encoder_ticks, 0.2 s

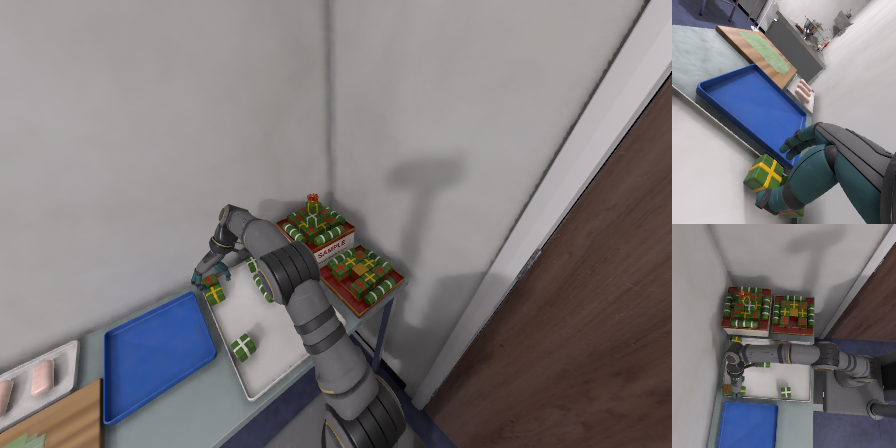R joints 1 42 1 64 38 73 -94, 568 103 82, 0 0 -100, 13 99 0, 53, tips 13 7 105, 18 72 105, 3 72 105. Torso joints 432. Base. Camera 7 103 620, 62 -51 -59, -64 -77 0
2057,2525,2054,2781,2483,2876,978,53,13,7,105,18,72,105,3,72,105,432,0,0,2048

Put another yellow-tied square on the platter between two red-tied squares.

2044,2621,2069,2653,2464,2933,954,53,13,6,105,18,72,105,3,72,105,432,0,0,2048
